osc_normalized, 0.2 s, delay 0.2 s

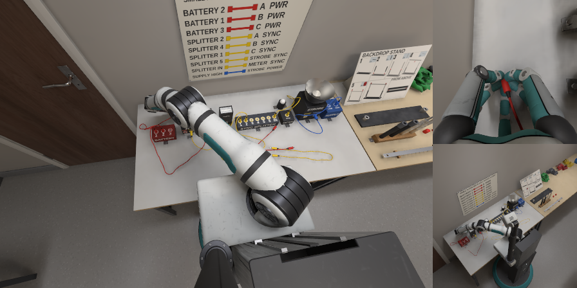R 684 241 785, 32 -60 -74, -34 66 -67, 9, tips 0 -15 144, 11 -4 143, 7 9 143, -7 9 143, -12 -4 143. Base. Camera 5 179 1659, 44 -8 -90, -17 -99 0

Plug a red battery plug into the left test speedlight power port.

[0.000, -0.003, 0.091, 0.000, 0.000, 0.000, 1.00, 0.000, 0.017, -0.015, -0.013, 0.001, -0.012, -0.009, -0.012, -0.012, 0.007, -0.009, -0.012, 0.013, 0.001, -0.015, 0.000, 0.000, 0.000]
